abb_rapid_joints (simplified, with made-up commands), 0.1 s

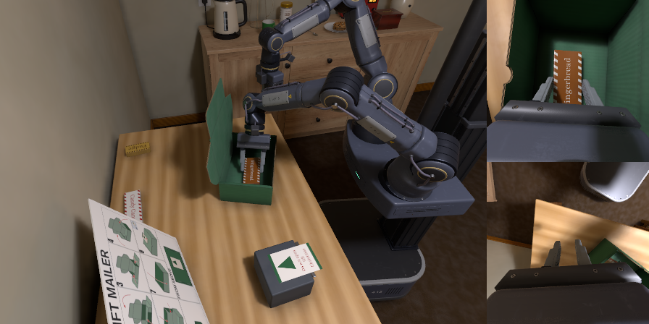R joints 9 25 21 92 -30 72 -7, 477 -214 152, 0 0 -100, -49 87 0, 28. L joints -27 66 5 65 -51 80 -49, 558 39 29, 9 50 -86, 98 -19 -1, 56. Torso joints 404. Base. Camera 627 787 758, -4 -73 -68, -100 6 -1
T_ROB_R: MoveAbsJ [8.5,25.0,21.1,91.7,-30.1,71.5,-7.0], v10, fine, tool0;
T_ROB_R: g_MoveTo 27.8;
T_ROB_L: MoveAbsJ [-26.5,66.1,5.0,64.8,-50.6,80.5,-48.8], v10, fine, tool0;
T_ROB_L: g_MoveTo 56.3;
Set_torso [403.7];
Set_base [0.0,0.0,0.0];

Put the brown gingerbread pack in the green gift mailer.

T_ROB_R: MoveAbsJ [8.5,25.1,21.1,91.6,-30.1,71.6,-7.0], v10, fine, tool0;
T_ROB_L: MoveAbsJ [-26.5,66.7,5.0,64.6,-50.5,80.2,-48.8], v30, fine, tool0;
T_ROB_L: g_MoveTo 71.4;
Set_base [0.1,0.0,0.0];
